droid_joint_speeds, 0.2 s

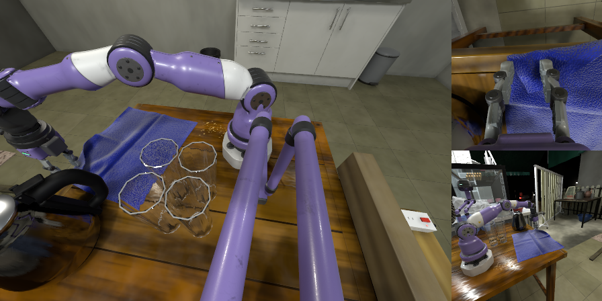R joints -19 65 41 0 66 22, 468 161 34, 14 4 -99, -5 -100 -5, 30. Camera 12 325 400, 10 -62 -78, -99 -16 0

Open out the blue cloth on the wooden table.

[0.07, -0.76, 0.98, -0.07, -0.17, -0.40, 0.64]
